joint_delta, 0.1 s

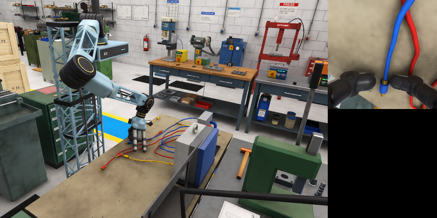R joints 66 106 44 121 -126 81 113, 380 -125 5, -19 -26 -95, 73 -68 4, 19, tips 0 -22 157, 30 125 157, 0 21 160, -30 125 157. Torso joints 877. Base. Camera 925 -1160 746, -29 87 -40, 94 34 5

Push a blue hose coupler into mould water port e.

R499501499499499500501491t500504501i500500500m500495500r500500500 B500500500
